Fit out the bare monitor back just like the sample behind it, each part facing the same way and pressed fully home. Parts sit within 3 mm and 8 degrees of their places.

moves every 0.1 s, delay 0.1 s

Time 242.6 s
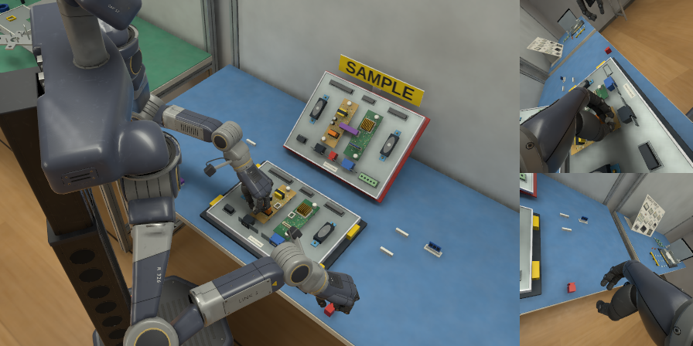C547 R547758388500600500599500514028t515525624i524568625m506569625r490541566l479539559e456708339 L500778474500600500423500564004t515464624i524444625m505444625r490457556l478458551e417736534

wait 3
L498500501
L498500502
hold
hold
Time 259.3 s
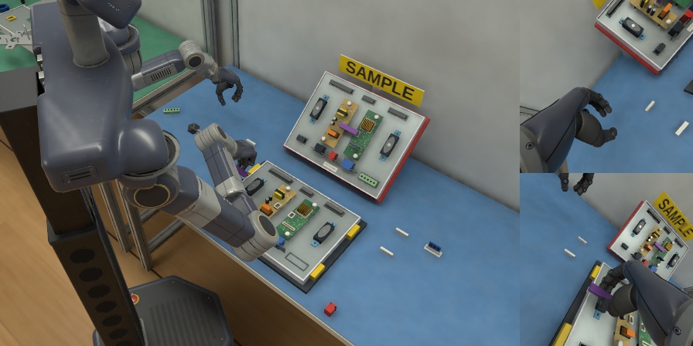C547 R490767502500600500564500577012t515533624i524560625m507559625r490542556l478542551e500725408 L477758575500600500416500446029t515475625i523431625m507431626r490460566l479461559e382726538

R541499470500499500500e505491462
R540500468499499500500e504489462
R538501466499499500500e502488463
R534504467500499500500e500488465
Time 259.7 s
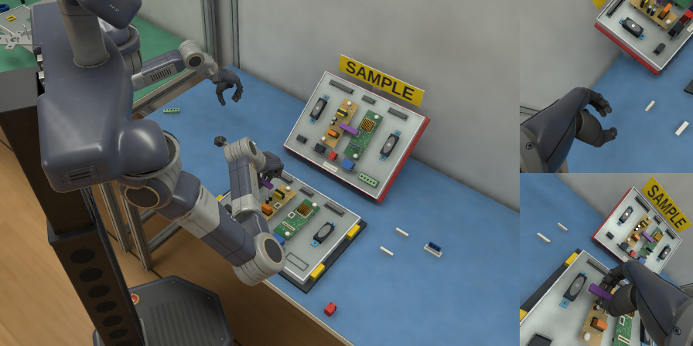C547 R508767490500600500563500578012t515533624i524560625m507559625r490542556l478542551e503721391 L477757575500600500416500446029t515475625i523431625m507431626r490460566l479461559e382726538

R529507470500499500500
R519513479
R509518489
R502515496
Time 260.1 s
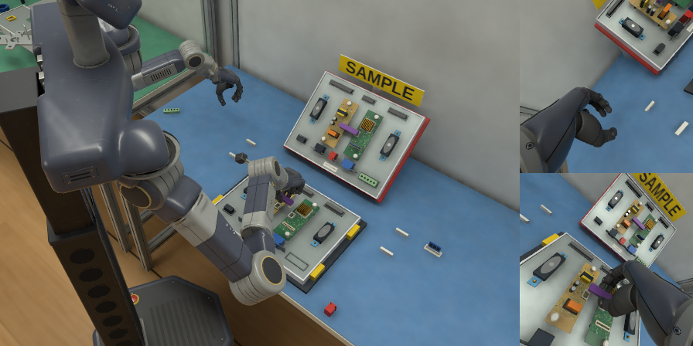C547 R522770478500600500562500579012t515533624i524560625m507559625r490542556l478542551e502718378 L477757575500600500416500446029t515475625i523431625m507431626r490460566l479461559e382726538

R500510498500500500500
hold
R499501499
hold
